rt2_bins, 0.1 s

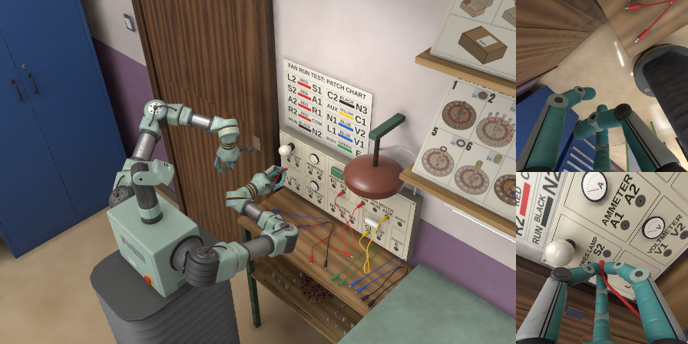R 643 52 235, 100 -5 0, 0 1 -100, 6, tips 0 -11 145, 10 6 146, -8 5 146. L 509 230 230, 4 19 -98, -10 -98 -19, 29, tips 0 -28 103, 17 -10 147, -17 -9 146. Base. Camera -462 -1127 1551, 50 60 -63, 73 -68 -7

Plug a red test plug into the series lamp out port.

0 130 128 127 128 128 128 225 128 128 128 128 128 128 128 128 128 127 129 128 130 128 130 204 128 128 128 128 128 128 128 128 128 128 128 128
